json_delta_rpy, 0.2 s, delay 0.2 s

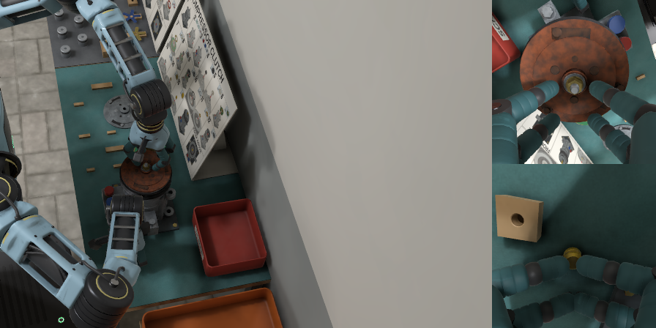R 324 -228 1, 0 0 -100, -9 100 0, 5, tips 19 -11 107, 19 10 108, -19 5 108, -19 -5 108. L 413 -96 203, 0 0 -100, -82 57 0, 27, tips 19 22 131, 19 -22 131, -19 -22 131, -19 22 131. Base. Camera 135 -960 1553, 30 48 -82, 93 -35 13

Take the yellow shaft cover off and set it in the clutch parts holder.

{"right": {"grip": 0.25, "thumb": {"thumb_x": 0.0, "thumb_y": -7.6, "thumb_z": 0.8}, "index": {"index_x": 0.0, "index_y": 7.5, "index_z": 0.5}, "middle": {"middle_x": 0.0, "middle_y": 11.9, "middle_z": 2.1}, "ring": {"ring_x": 0.0, "ring_y": -12.0, "ring_z": 2.1}}, "left": {"position": {"x": 0.3, "y": -0.3, "z": -0.4}, "rotation": {"roll": 0.1, "pitch": 0.0, "yaw": 0.5}, "grip": 0.15, "thumb": {"thumb_x": 0.0, "thumb_y": -1.9, "thumb_z": 0.0}, "index": {"index_x": 0.0, "index_y": 1.0, "index_z": 0.0}, "middle": {"middle_x": 0.0, "middle_y": 1.0, "middle_z": 0.0}, "ring": {"ring_x": 0.0, "ring_y": -1.0, "ring_z": 0.0}}}
